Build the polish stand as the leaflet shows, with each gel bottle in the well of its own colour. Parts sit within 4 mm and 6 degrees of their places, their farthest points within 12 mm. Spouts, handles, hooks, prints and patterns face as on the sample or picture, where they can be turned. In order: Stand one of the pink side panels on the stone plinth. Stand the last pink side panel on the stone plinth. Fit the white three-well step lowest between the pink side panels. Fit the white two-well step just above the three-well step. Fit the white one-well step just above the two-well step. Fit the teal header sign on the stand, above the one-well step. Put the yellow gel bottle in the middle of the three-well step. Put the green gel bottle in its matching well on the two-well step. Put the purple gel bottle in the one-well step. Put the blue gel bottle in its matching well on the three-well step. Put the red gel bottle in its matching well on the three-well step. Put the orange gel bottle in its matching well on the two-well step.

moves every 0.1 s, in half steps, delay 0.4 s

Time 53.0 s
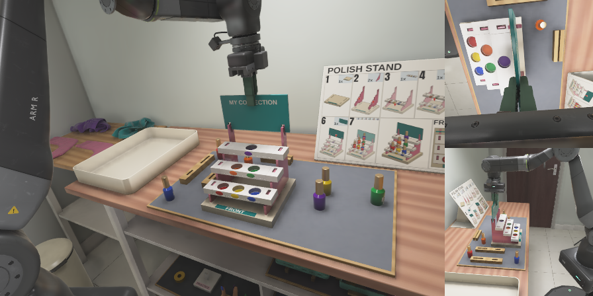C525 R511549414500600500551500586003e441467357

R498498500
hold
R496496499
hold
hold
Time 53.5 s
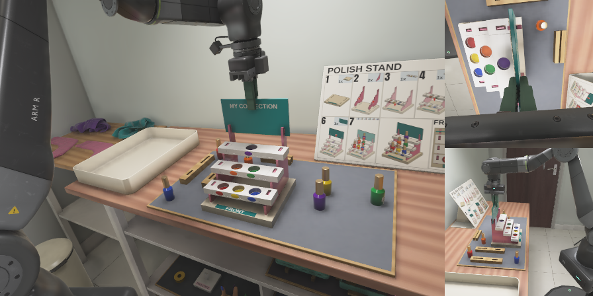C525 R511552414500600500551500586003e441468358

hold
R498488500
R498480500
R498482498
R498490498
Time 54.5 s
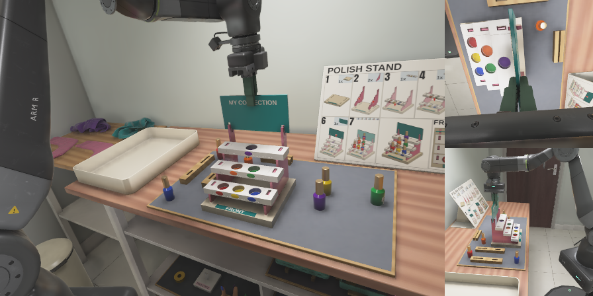C525 R511549414500600500550500586003e441468358

R496506499
R498510498499500496500
R498510498
R498510500
R496512499
R496512499
R496512499
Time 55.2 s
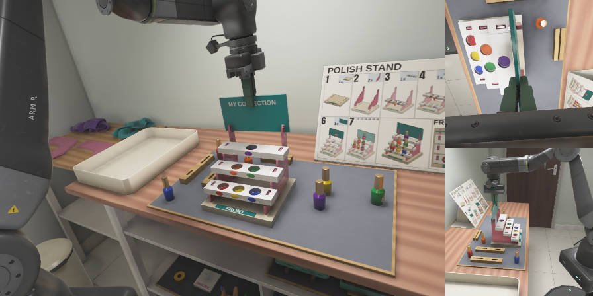C525 R510550414504600498550500586003e440467358

R498514498501500504500
R498498498500500500500
R496498499
hold
hold
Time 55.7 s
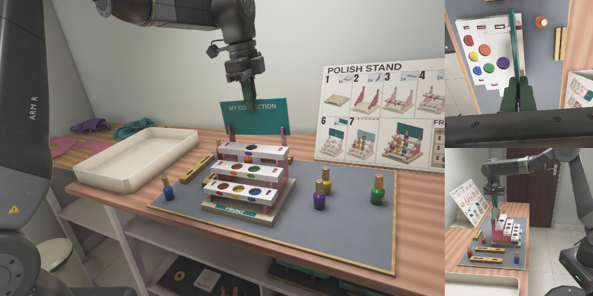C525 R510552414505600498551500586003e440467358

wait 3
R496488499502500502500
R496480499
hold
R498490498
hold
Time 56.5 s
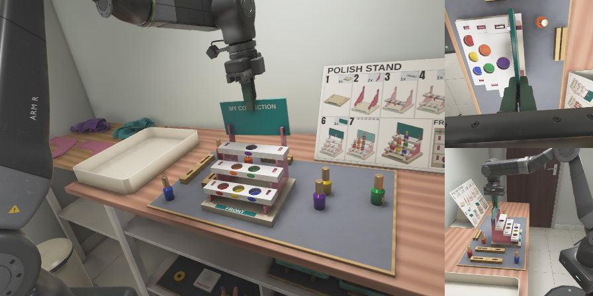C525 R510552414505600497551500586003e439467358

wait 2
R498500498
R498504498500498498500
R498506500
R496508501
R496512501
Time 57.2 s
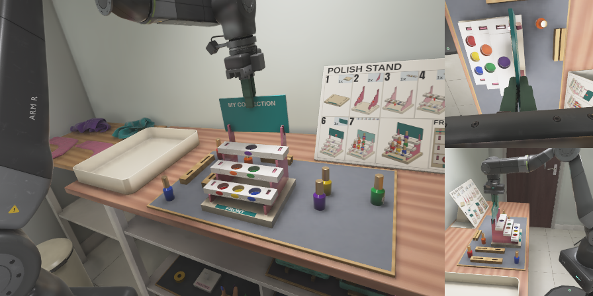C525 R510550415504600498551500586003e439467358

R496514499
R496514499502500502500
R498514498503500505500
R498498500500500500500
R496498499
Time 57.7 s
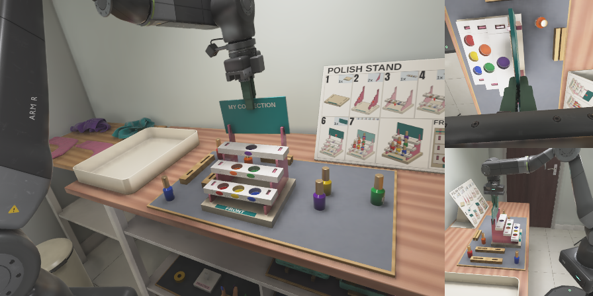C525 R510552415505600497550500587003e439467358

hold
hold
hold
hold
hold
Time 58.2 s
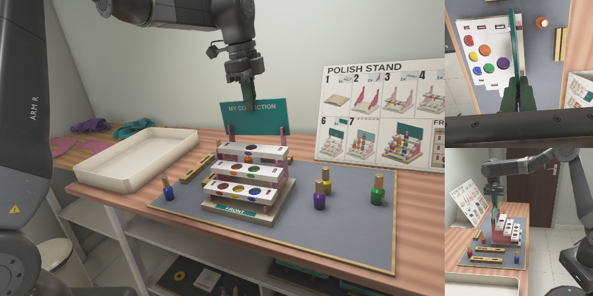C525 R510552415505600497550500587003e439468359

R496498499502500502500
hold
R494498501503500505500
hold
R496502501503500505500
R498504500503500505500
R498506498503500505500
R499510496
R498512498
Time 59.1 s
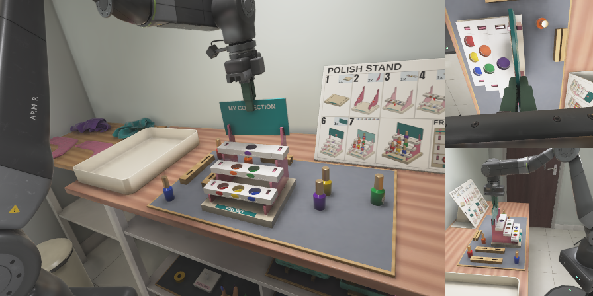C525 R510552415504600498550500587003e440468358

R498512500
R496512499503500505500
R498514498
R498512500
hold
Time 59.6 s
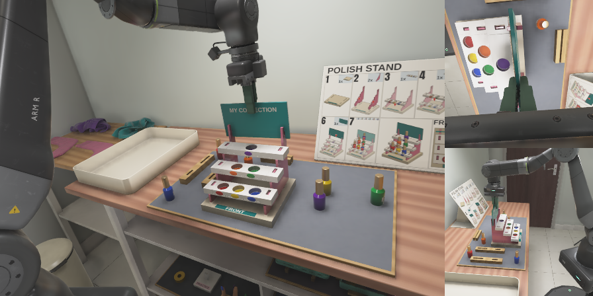C525 R510554414503600498550500587003e441468359

R498504498
hold
hold
R496502499500500500519
R496500499
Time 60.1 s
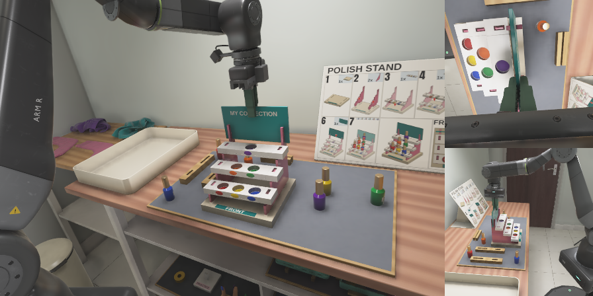C525 R510556414500600500550500587003e442469359

hold
hold
R498498498
hold
hold
hold
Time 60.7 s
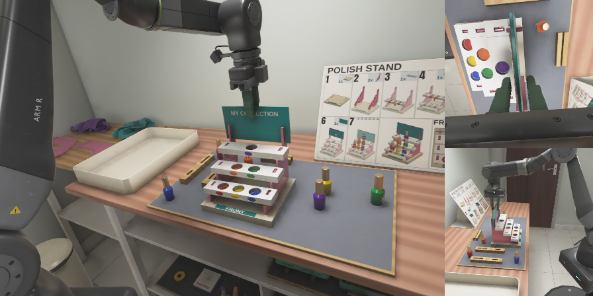C525 R510557415500600500550500587022e442469359

R498476498
R498450498
R496422497
R501408496500502500500
R517412487500508500500
R537432477500516500514
R558476464500524500500
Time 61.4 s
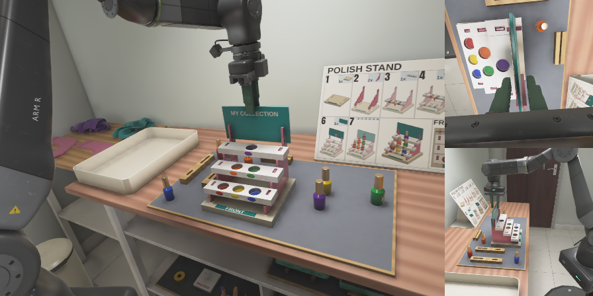C525 R510552414500600500550500587022e441468358

R571522457500530500500
R576548453500532500500
R574554453500532500500
R572554455500530498500
R569556456500530498500
